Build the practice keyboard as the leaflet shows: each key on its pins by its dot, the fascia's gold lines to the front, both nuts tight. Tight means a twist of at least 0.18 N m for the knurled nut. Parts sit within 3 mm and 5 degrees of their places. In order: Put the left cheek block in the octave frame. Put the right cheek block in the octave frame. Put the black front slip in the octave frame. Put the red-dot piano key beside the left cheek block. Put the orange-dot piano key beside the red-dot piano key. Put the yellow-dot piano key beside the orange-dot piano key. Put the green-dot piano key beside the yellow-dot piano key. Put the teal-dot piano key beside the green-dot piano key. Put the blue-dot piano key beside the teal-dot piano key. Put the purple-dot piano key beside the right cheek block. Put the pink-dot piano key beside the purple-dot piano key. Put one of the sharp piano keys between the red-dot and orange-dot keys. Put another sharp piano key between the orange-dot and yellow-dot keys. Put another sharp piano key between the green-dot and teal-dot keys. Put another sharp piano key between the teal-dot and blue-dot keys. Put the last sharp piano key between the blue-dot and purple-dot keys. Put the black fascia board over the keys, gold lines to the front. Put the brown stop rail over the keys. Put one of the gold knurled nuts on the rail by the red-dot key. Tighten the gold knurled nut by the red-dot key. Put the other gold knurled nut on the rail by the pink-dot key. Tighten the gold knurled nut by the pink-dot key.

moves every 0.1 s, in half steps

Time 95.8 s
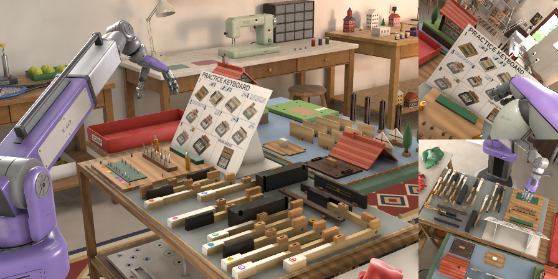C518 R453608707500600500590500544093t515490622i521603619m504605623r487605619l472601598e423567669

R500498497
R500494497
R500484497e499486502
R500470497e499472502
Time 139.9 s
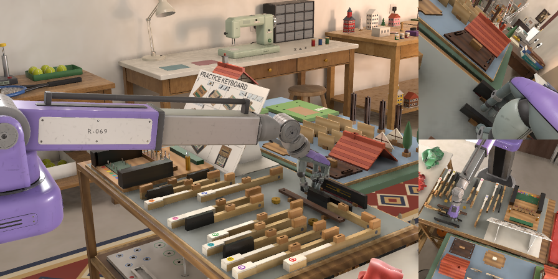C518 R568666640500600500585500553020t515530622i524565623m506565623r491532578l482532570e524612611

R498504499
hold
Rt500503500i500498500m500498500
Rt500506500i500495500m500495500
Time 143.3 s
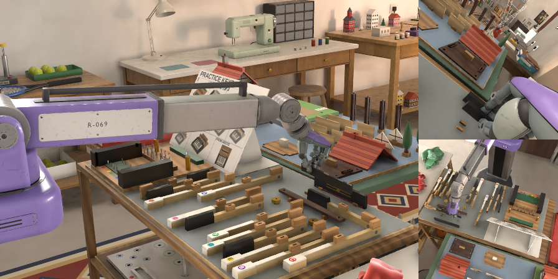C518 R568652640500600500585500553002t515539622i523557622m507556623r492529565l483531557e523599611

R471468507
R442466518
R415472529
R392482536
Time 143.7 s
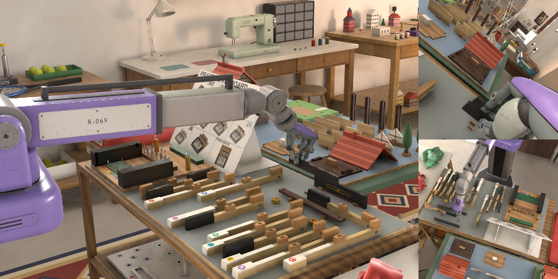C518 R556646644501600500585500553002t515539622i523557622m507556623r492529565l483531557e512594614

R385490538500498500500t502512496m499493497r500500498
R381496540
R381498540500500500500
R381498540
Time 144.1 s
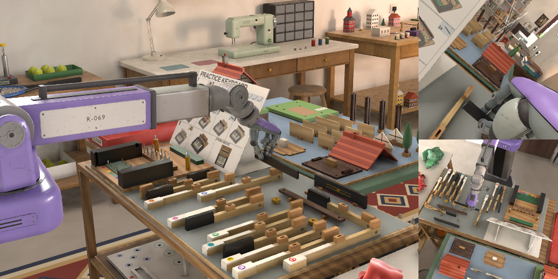C518 R531645652501600500585499553002t515539622i523557622m506556623r492528565l483531557e489593620

R381498540
R381498540500498500500
R382498539
R379498539
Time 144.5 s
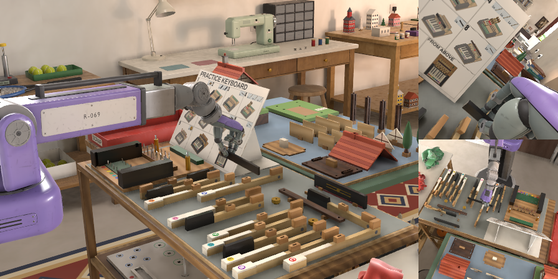C518 R506645661502600499584498554002t516539622i523557622m506556623r492528565l483531557e465593626

R381498540
R383498540500500500500
R381500540
R382498539
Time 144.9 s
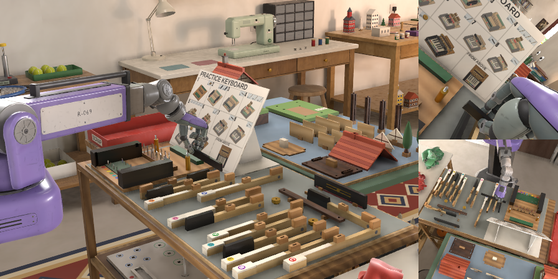C518 R483645669503600499585498553002t516539622i523557622m506556623r492528565l483531557e443593632

R382498539502498501500
R382498541t500512495i500494498
R382500541
R381500540500500500500
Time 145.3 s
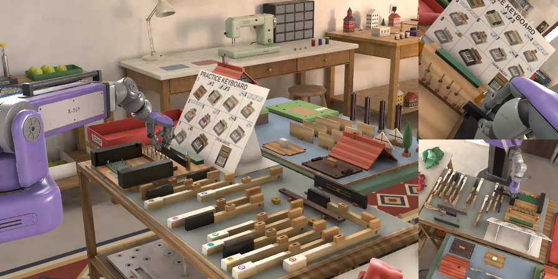C518 R454645679504600500584497554002t515539622i524556621m506556623r492528565l483531557e422593638

R382498539
R381498540
R382500541
R385500541
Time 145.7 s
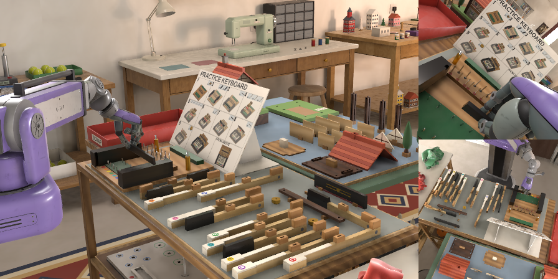C518 R432645687505600500584496554002t515539622i524556621m506556623r492528565l483531557e401593645

R393502537500498500500
R404506533
R419512527
R448524517
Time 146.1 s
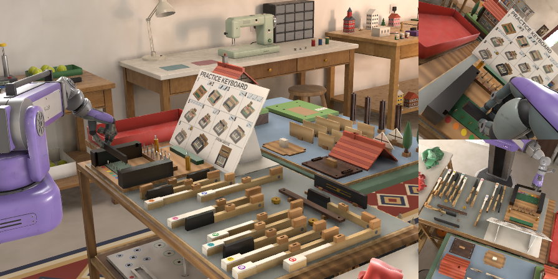C518 R408646695505600500584496554002t515539622i524556621m506556623r492528565l483531557e384595652

R475530508
R493520502
hold
hold
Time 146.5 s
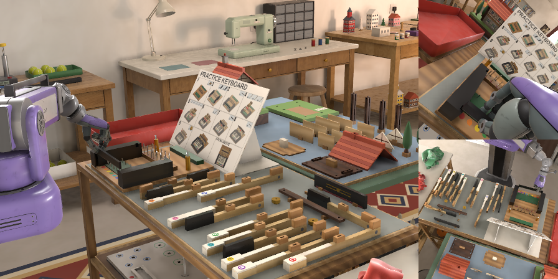C518 R404651697505600500584496554002t515539622i524556621m506556623r492528565l483531557e381598653

hold
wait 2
R503498500
hold
hold
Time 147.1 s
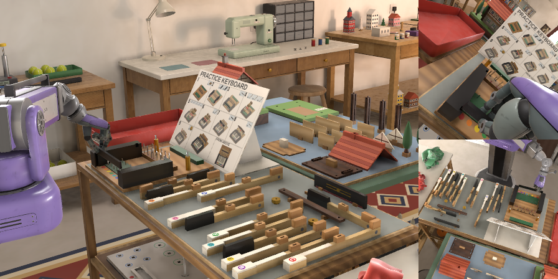C518 R405651697504600500584496554002t515539622i524556621m506556623r492528565l483531557e382598653

Rt502512495i498495499
hold
R501500498
R503500500499502502500
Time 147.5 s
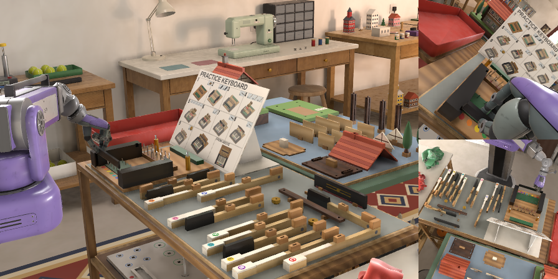C518 R405651697504600500584496554002t516539622i523556622m506556623r492528565l483531557e382598653

R503500500496502502500
R503502500496502502500
R503502497497502503500
hold
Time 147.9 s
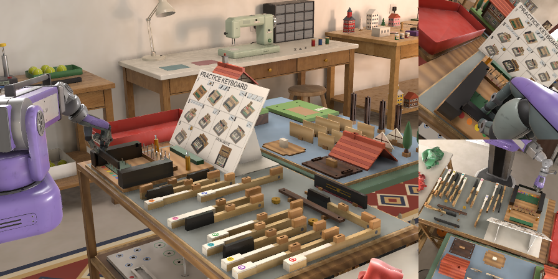C518 R405652697502600497585499553002t516539622i523556622m506556623r492528565l483531557e383598655

R501498498
R500502500
R501506498
R501508498
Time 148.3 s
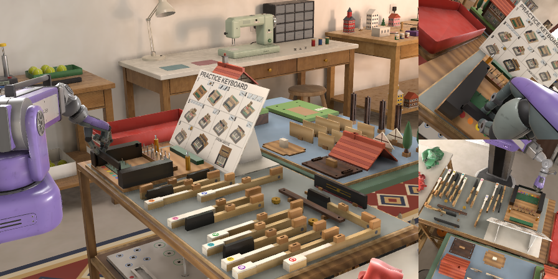C518 R405652697502600497585499553002t515539622i523556622m506556623r492528565l483531557e383599655

R501508498
R501508498
R501508498
hold
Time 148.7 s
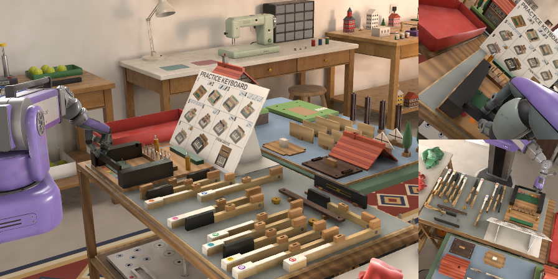C518 R405655697502600497585499553002t515538622i523556621m506556623r492528565l483531557e383601655

hold
hold
R501498498499500502500
hold
R503502500499502502500
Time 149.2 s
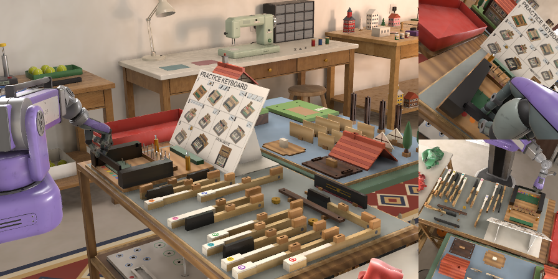C518 R405655697502600497585500553002t515539622i523556621m506556623r492528565l483531557e383601655

R501506498
R501508498
R501508498
R501510498
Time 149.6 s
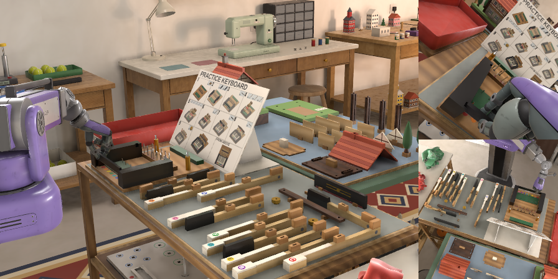C518 R405656697501600497585501552002t515538622i523556621m506556623r492528565l483531557e383602656

R501510498
R501508498
R501508498
R501508498t501513495i500496499
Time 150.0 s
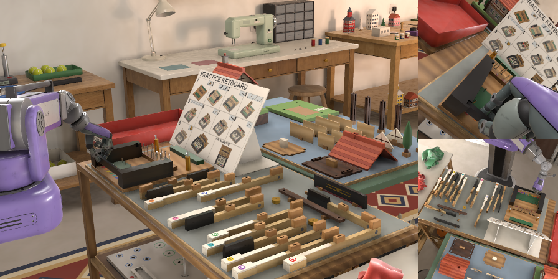C518 R405659697501600496585501552002t515538622i523556621m506556623r492528565l483531557e383604656

R501508498
R501508498
R501510498
R501510498
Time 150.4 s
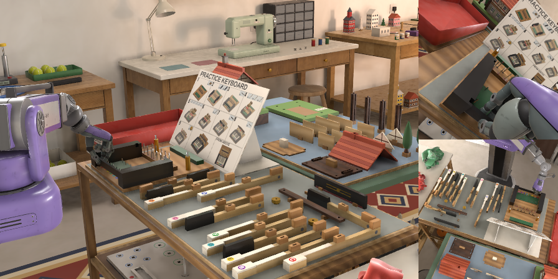C518 R405661697501600496585501552002t515538622i524556621m506556623r492528565l483531557e383606656

R501510498
R501508498
R501508498
R501508498
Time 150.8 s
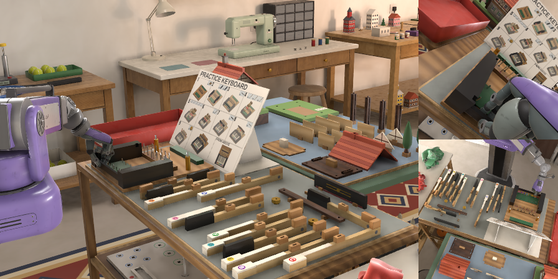C518 R405663697501600496585501552002t515538622i524556621m506556623r492528565l483531557e383608656

R501510498
hold
R500502500
hold
R501502498
hold
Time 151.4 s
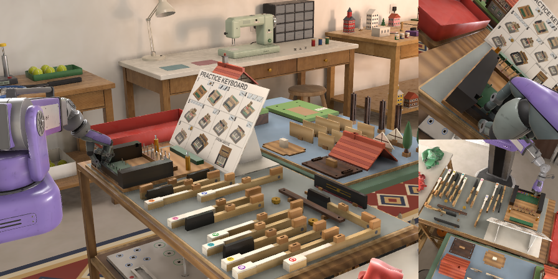C518 R405665697501600497585501552002t515538622i524556621m506556622r492528565l483531557e383609656

R501502498497500500500
R501502498496500502500
R503502500496502502500
R504502498496502502500
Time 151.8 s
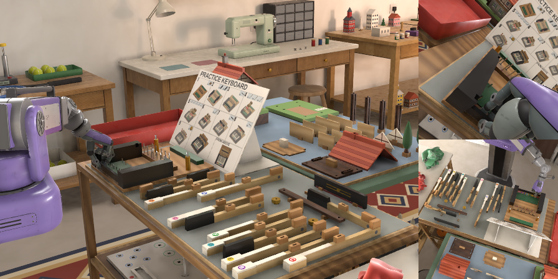C518 R405665697501600494586503552002t515538622i524556621m506556622r492528565l483531557e383608657

R504502498496502502500
hold
hold
R503504497
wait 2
R501492498
